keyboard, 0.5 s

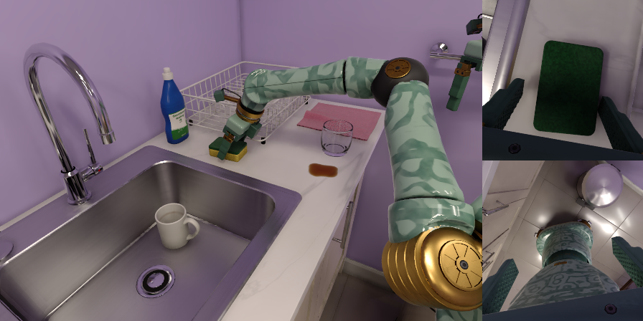R 488 254 602, 0 100 0, 97 0 23, 110. L -43 421 731, -38 90 22, 51 1 86, 87. Camera 1360, -2 54 84, 100 4 0

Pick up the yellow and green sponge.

L> a1 f2
